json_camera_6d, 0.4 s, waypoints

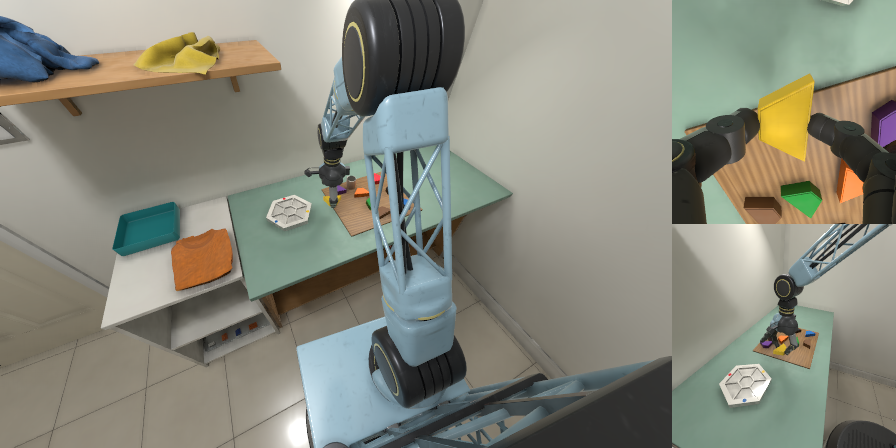R -14 -110 939, 0 63 78, -8 -77 63, 37, tips 0 -32 176, 30 105 172, 0 29 178, -30 105 172. Camera 741, 0 -66 -75
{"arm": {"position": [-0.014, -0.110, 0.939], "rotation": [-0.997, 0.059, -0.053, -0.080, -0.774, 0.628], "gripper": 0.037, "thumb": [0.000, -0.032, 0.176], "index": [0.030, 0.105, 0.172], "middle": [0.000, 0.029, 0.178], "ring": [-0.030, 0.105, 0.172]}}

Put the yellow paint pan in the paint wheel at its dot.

{"arm": {"position": [-0.069, -0.108, 0.944], "rotation": [-0.845, -0.403, 0.352, 0.535, -0.658, 0.530], "gripper": 0.022, "thumb": [0.000, -0.021, 0.173], "index": [0.030, 0.109, 0.169], "middle": [0.000, 0.013, 0.173], "ring": [-0.030, 0.109, 0.169]}}
